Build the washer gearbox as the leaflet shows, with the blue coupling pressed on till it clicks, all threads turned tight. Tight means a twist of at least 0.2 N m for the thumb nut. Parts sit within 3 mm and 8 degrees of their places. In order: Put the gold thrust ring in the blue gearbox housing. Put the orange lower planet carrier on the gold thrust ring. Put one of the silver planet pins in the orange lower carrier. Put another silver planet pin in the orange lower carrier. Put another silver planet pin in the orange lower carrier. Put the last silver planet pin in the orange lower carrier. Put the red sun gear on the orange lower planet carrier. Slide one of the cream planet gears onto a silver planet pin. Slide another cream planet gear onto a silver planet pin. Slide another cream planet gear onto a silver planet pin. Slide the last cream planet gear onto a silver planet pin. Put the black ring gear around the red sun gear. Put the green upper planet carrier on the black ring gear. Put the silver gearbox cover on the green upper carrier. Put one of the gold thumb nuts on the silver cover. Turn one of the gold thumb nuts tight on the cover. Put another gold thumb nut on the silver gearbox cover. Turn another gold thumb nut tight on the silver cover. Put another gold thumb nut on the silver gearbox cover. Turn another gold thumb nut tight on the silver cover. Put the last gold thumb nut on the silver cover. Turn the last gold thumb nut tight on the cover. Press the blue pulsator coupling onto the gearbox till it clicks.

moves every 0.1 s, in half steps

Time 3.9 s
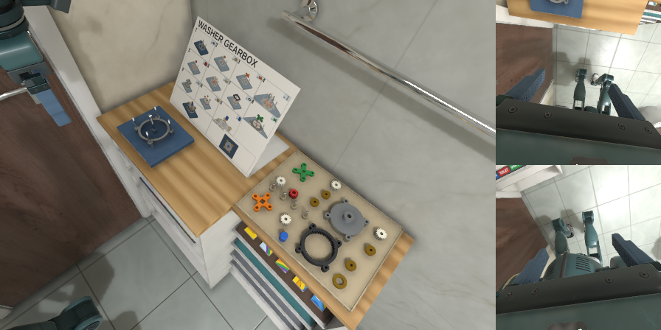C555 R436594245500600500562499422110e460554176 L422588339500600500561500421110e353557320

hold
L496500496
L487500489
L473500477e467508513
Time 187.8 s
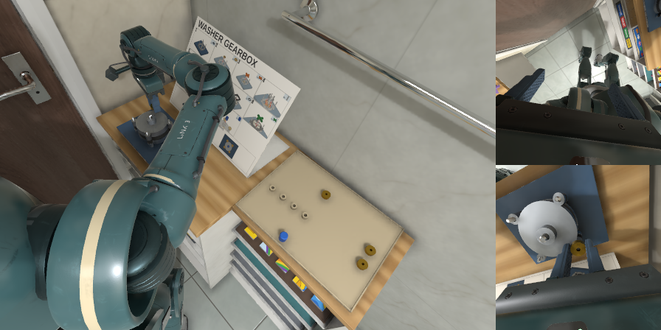C555 R440653406500600500449500586024e490587351 L353561321499600500600501501110e297541286

R500498500500614500500
R500498500500614500500
R500498500498616500500
R500498500498606502500e498488500
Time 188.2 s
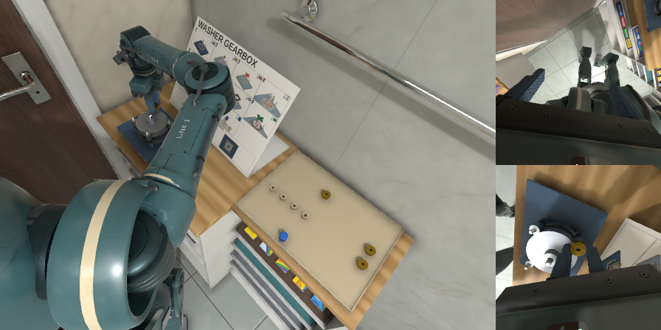C555 R440653406500600501529499596024e490586351 L353561321499600500600501501110e297542286

R500498500500568502500
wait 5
R500496500
hold
hold
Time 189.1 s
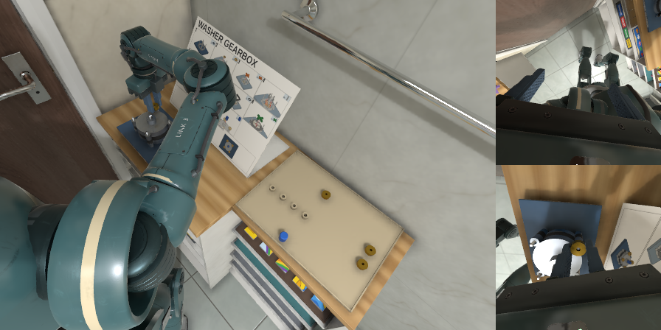C555 R440653406500600501548499588024e490584351 L353561321499600500600501501110e297542286

R500496500500500500510
R500496500498500500507
hold
R500502500500500500500
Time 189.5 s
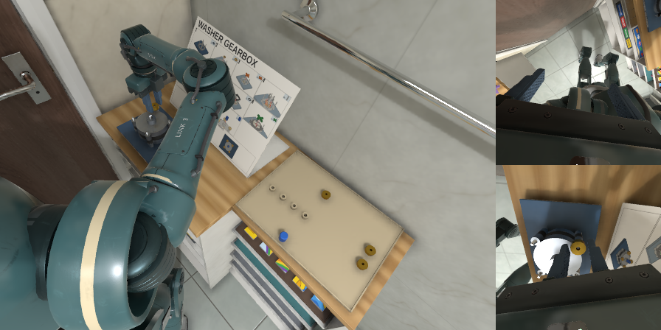C555 R440653406500600500548500588031e489584351 L353561321499600500600501501110e297542286

R500502500500476500500
R502500500500432500500
R500500500502398500500
R500502500502388500500
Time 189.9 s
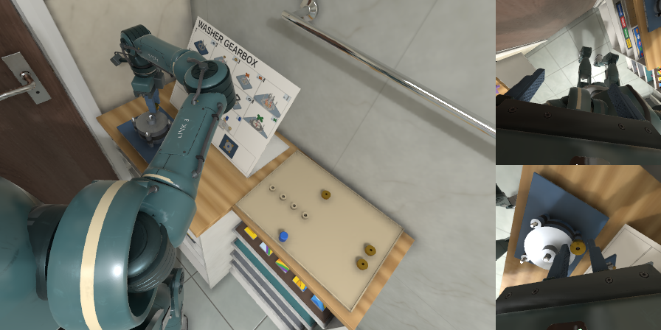C555 R440653406500600501496499600031e490585351 L353561321499600500600501501110e297542286

R500502498502386500500
R500500500500386500500
R500500500500384498500
R500500500502384498500
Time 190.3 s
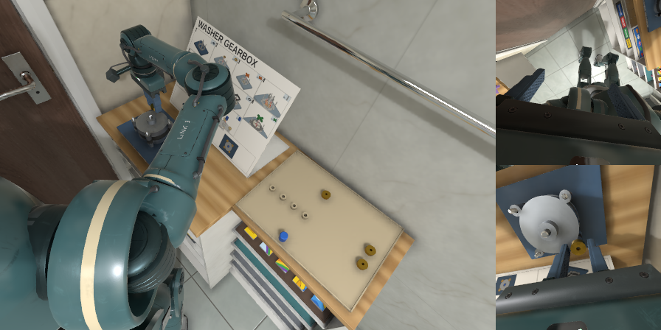C555 R440653406500600500424500565031e490586351 L353561321500600500600500501110e297542286

R500500500502386500500
R500500500502386500500
R500500500500384500500
R500500500500386500500
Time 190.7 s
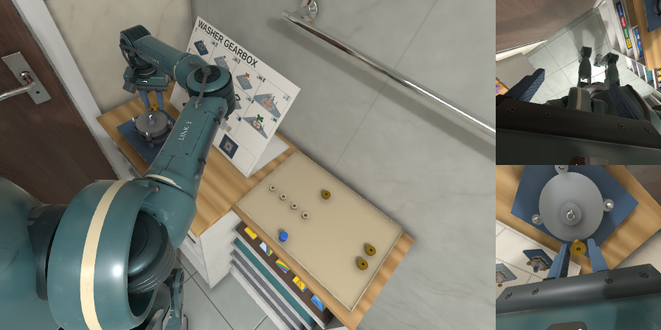C555 R440653406500600500401500486031e490587351 L353561321500600500600500501110e297542286

R500500500500386500500
R502500500502386500500
R500500500502386500500
R500500500500386500500
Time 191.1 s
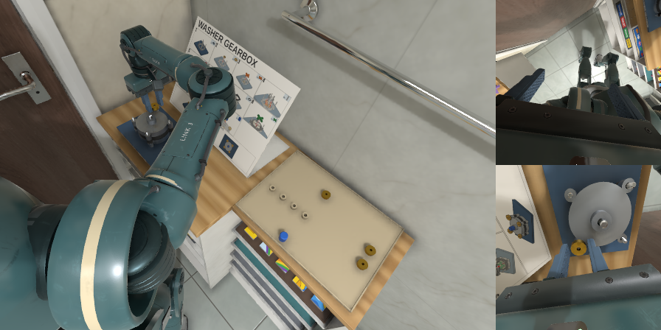C555 R440653406500600501444501417031e491588351 L353561321499600500600501501110e297542286

R500500500500384500500e498496500
R500500500502386500500
R500498500502386500500
R500500500500386500500
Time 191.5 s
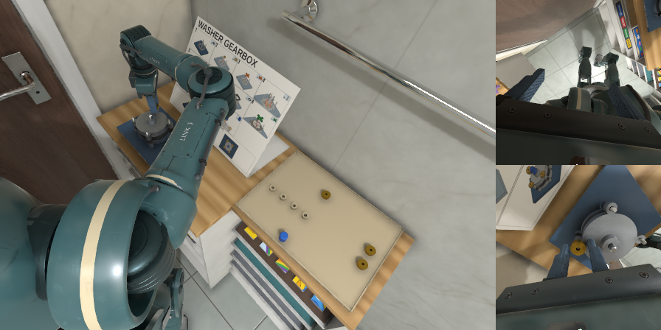C555 R440653406500600501524501403031e491588351 L353561321499600500600501501110e297542286

R500500500500386500500
R500500500502386500500
R500500500502386500500
R500502500500384500500
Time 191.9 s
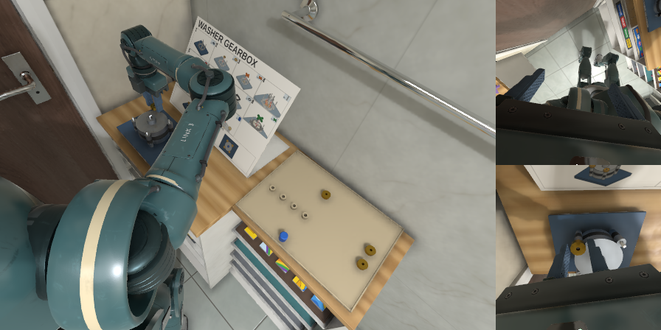C555 R440653406499600501588501452031e491589351 L353561321499600500600501501110e297542286

R500502500500384500500
R500500500502386500500
R500498500502412500500
R500500500500454500500
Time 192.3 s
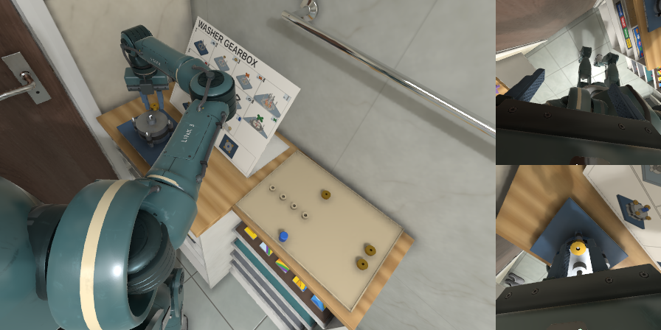C555 R440653406499600501599501517031e491590351 L353561321499600500600501501110e297542286

hold
hold
R500500500500502498481
hold
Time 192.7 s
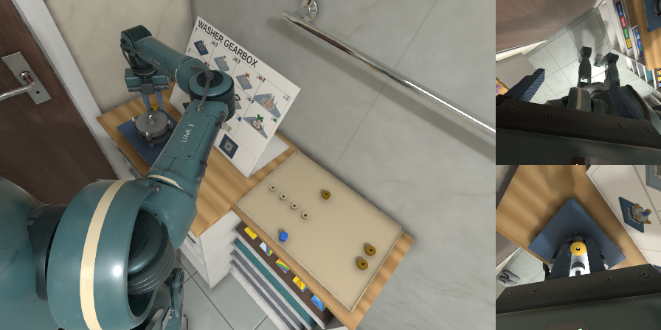C555 R440653406500600500597500522025e491590351 L353561321499600500600501501110e297542286

R500500500500500500500
hold
R500500500500524500500
R500500500500570500500
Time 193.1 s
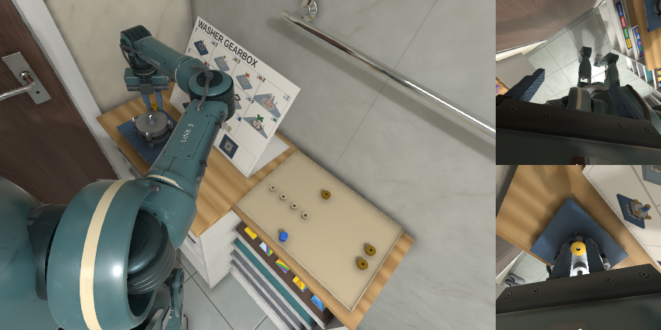C555 R440653406500600500600500510024e490590351 L353561321499600500600501501110e297542286

R500500500500602500500
R500498500500612500500e502492500
R500498500498614500500
R500498500498616502500
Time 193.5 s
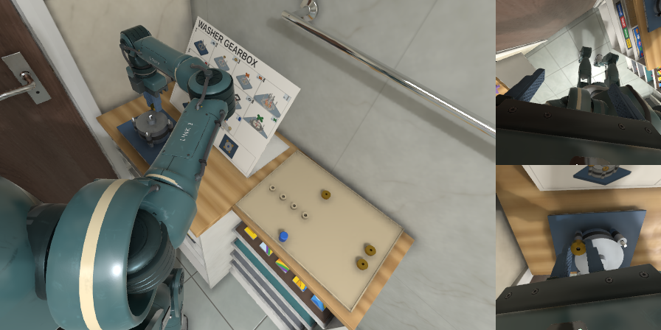C555 R440653406500600500575500434024e490589351 L353561321499600500600501501110e297541286

R500498500500614500500
R500498500500614500500
R500498500500614500500
R500498500498616500500
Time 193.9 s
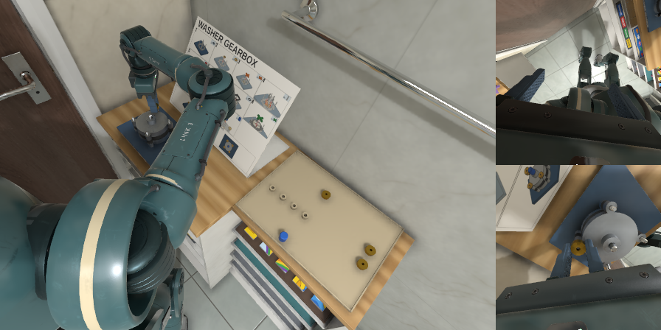C555 R440653406500600501511501401024e491589351 L353561321499600500600501501110e297541286

R502498500498614502500
R502498500500614500500e502492498
R502498500498614500500
R500498500498614500500
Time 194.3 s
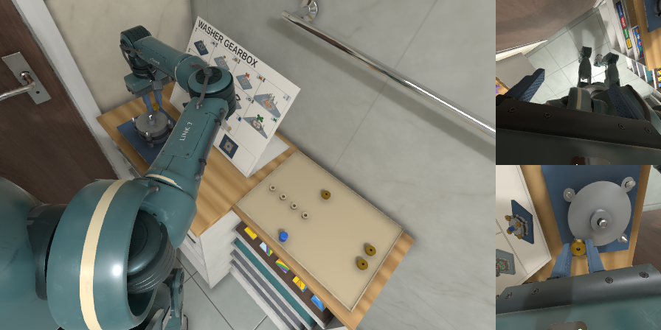C555 R440653406500600501427500432024e491588351 L353561321500600500600500501110e297542286

R500498500498616500500
R500498500498616500500
R500498500498614500500
R500498500498614502500
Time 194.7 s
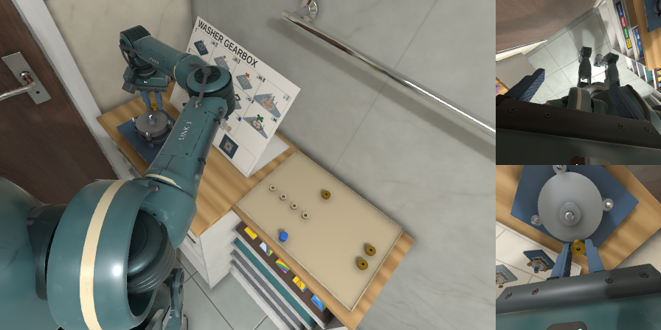C555 R440653406500600501400500509024e490588351 L353561321499600500600501501110e297542286

R500498500498616502500e498488500
R500498500498614502500
R500498500500612500500
R500498500500614500500
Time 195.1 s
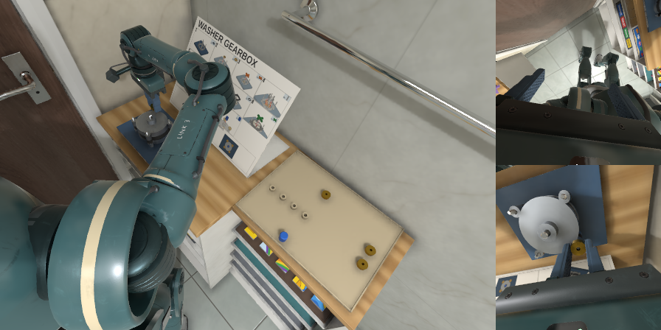C555 R440653406500600500440500580024e490586351 L353561321499600500600501501110e297542286

R500498500500616500500
R500498500500616500500
R500498500498614500500
R500498500498614502500
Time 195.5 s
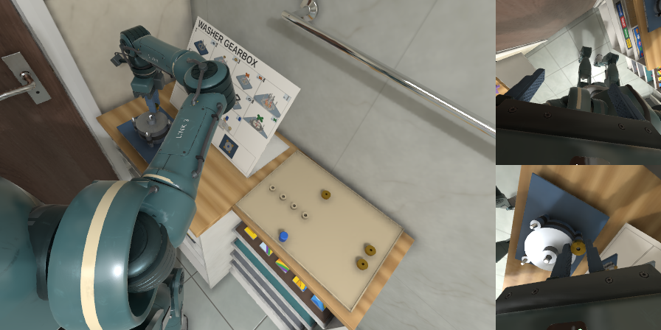C555 R440653406500600500519500598024e490585351 L353561321499600500600501501110e297542286

R500498500498588502500
R500498500500546500500
hold
hold
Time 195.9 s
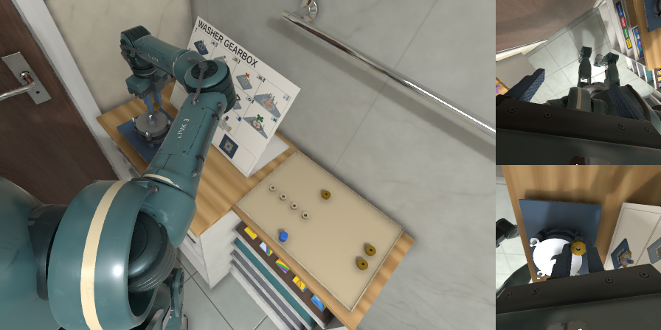C555 R440653406500600501548500588024e490585351 L353561321499600500600501501110e297542286

hold
R500498500500500500510
R500498500500500500508
hold
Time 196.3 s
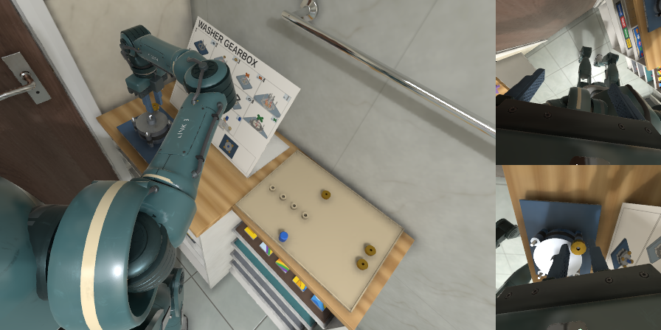C555 R440653406499600501548500588032e490585351 L353561321499600500600501501110e297542286

hold
R500500500500474500500
R500500500500430500500
R500500500500398500500
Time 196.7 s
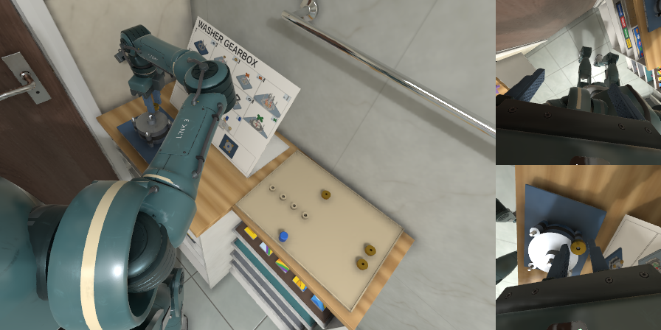C555 R440653406499600500517500598032e490585351 L353561321499600500600501501110e297542286

R500500500502388500500
R500500500502386500500
R502502500502384498500
R500502500502384498500
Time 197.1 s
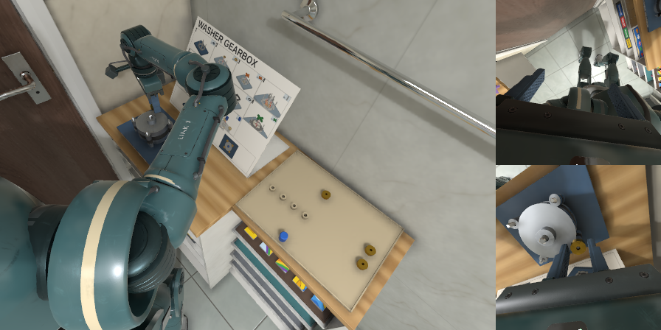C555 R440653406500600501439499579032e490586351 L353561321500600500600500501110e297542286

R500500500500386500500
R500498500500386500500
R500500500502386500500
R500500500502386500500
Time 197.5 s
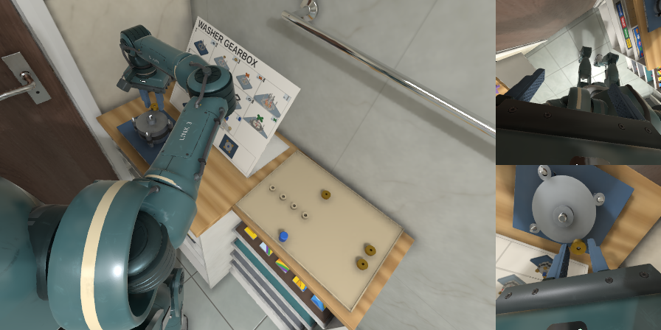C555 R440653406500600501401500517032e490588351 L353561321499600500600501501110e297542286

R500500500500386500500e498496500
R500500500500386500500
R500500500502386500500
R500500500502386500500
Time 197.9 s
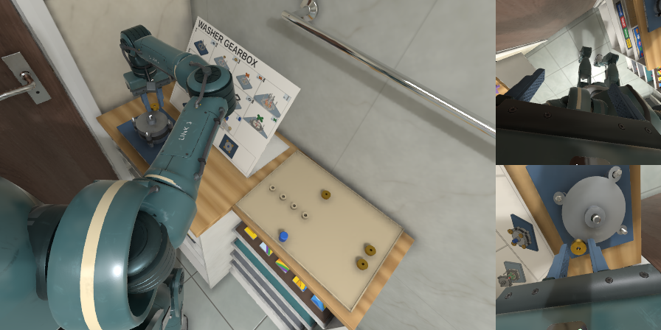C555 R440653406500600501428500431032e490587351 L353561321499600500600501501110e297542286

R500500500502386500500
R500500500500384500500
R500502500500386500500
R500500500502386500500
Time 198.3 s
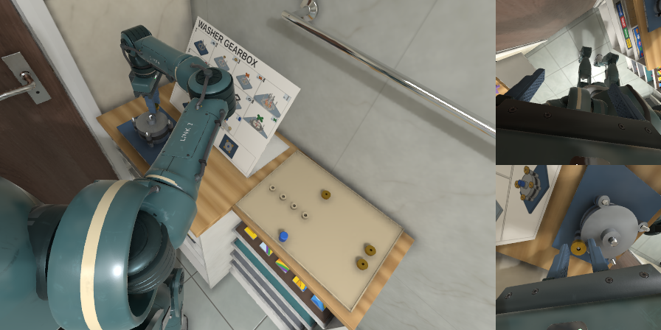C555 R440653406499600500493500400032e491589351 L353561321499600500600501501110e297542286

R500500500502386500500
R500500500502386500500
R500500500500386500500
R500500500500384500500
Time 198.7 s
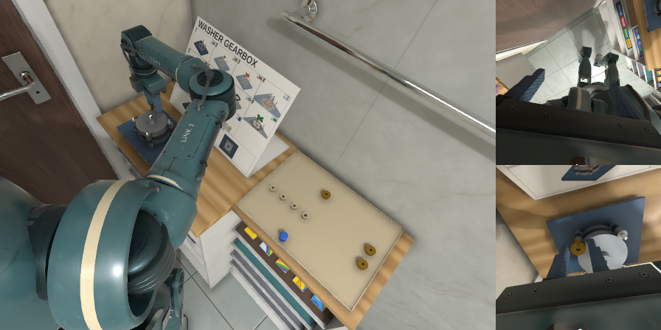C555 R440653406499600500576501435032e491589351 L353561321500600500600500501110e297542286

R500500500502386500500
R500500500502386500500
R500500500502386500500
R500500500500410498500e496494502
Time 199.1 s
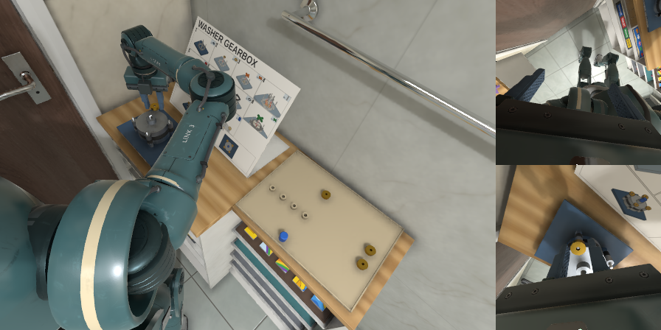C555 R440653406499600501599501512032e491590351 L353561321499600500600501501110e297542286

R500500500500456498500
hold
hold
R500500500500500500481
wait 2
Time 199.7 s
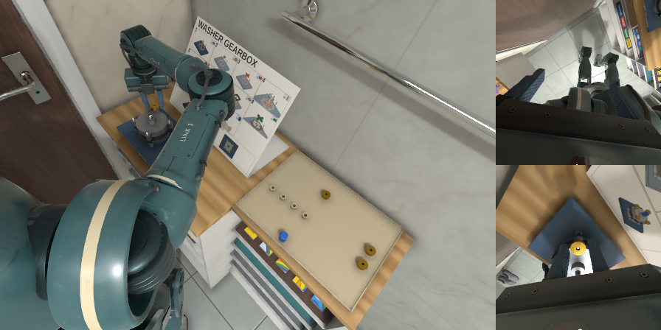C555 R440653406500600500597500523032e490589351 L353561321499600500600501501110e297542286

hold
hold
hold
hold
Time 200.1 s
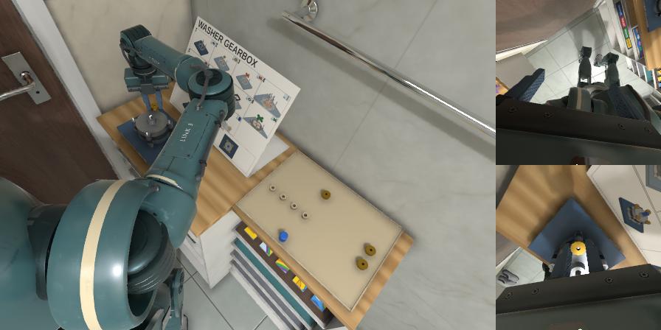C555 R440653406500600500597500523024e490589351 L353561321500600500600500501110e297542286

hold
R500500500500526500500
R500500500500570500500
R500500500500602500500
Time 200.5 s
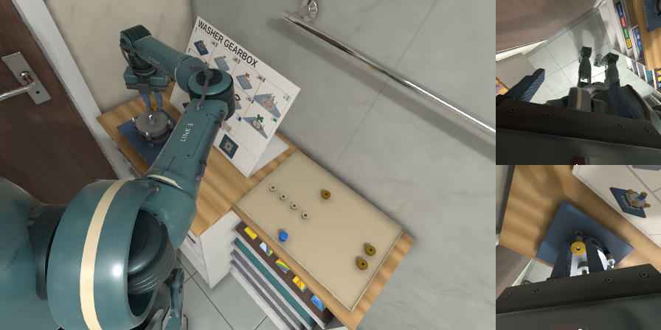C555 R440653406500600501600500490024e490589351 L353561321499600500600501501110e297542286

R500500500498612500500
R500500500498614502500
R500500500500616502500
R500500500500616500500
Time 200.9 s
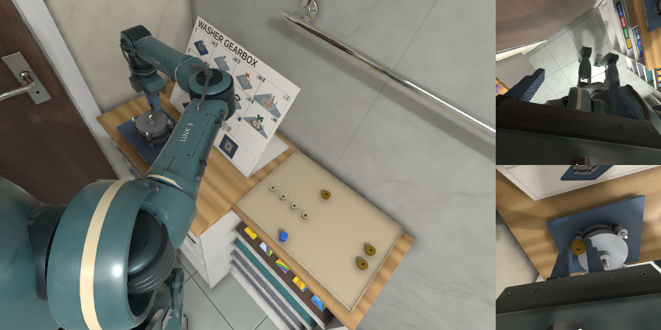C555 R440653406500600501560501420024e491589351 L353561321499600500600501501110e297542286

R500500500500616500500
R500500500500614500500
R500500500498614500500
R500500500498614502500
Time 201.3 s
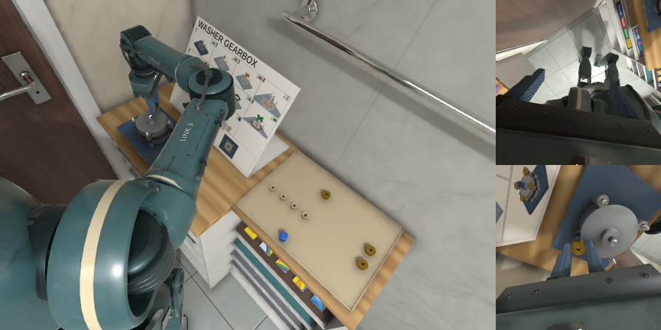C555 R440653406500600501481500402024e491589351 L353561321499600500600501501110e297542286

R500500500498616500500e500492498
R500500500500616500500
R500500500498614500500
R500500500498616500500
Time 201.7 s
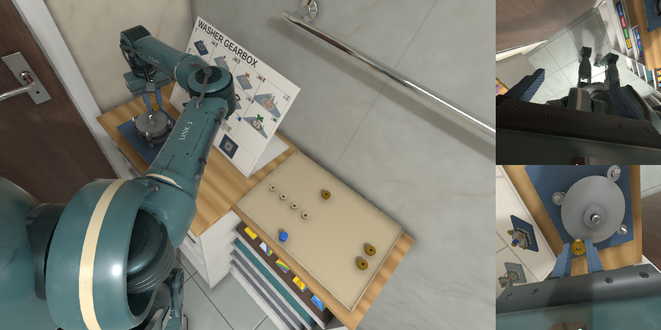C555 R440653406500600501414500449023e491588351 L353561321500600500600500501110e297541286

R500500500498614500500
R500500500498614500500
R500500500498614500500
R500500500498614502500
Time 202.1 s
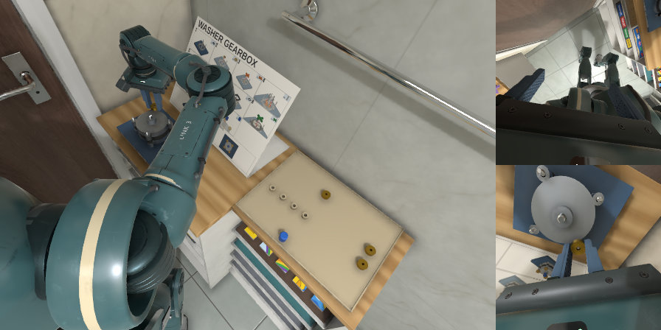C555 R440653406500600501404500529023e490587351 L353561321500600500600500501110e297541286

R500500500498616502500e498488500
R500498500498616502500
R500498500500614500500
R500498500500616500500
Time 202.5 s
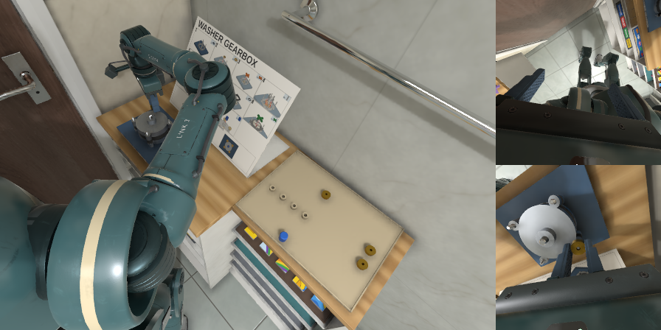C555 R440653406500600501458499591023e490586351 L353561321499600500600501501110e297542286

R500498500498616500500
R500498500498614500500
R500498500498614500500
R500498500498590500500
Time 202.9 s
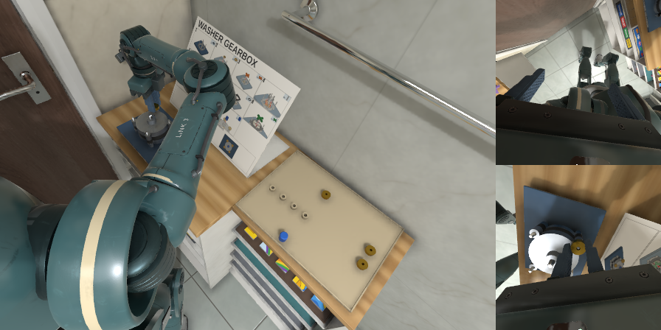C555 R440653406500600501537499593023e490585351 L353561321499600500600501501110e297542286

R500498500500546500500
hold
hold
hold
R500498500500500500510
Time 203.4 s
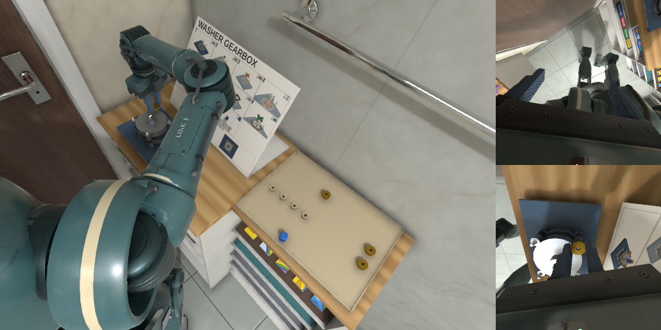C555 R440653406500600501548499588023e490585351 L353561321499600500600501501110e297542286

R500498500500500502509
hold
hold
R500502500500474498500
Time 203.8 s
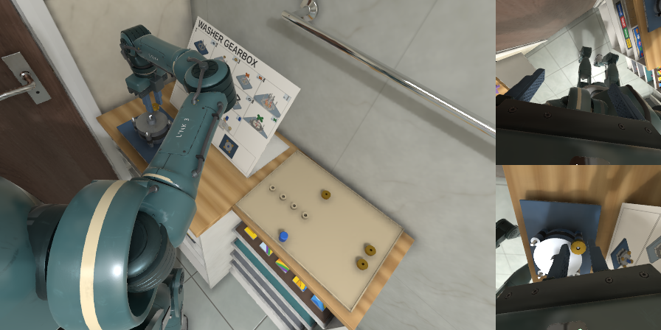C555 R440653406499600501548500588032e490584351 L353561321499600500600501501110e297542286

R500502500500430498500
R500500500500398500500
R500500500500386500500
R500500500502388500500
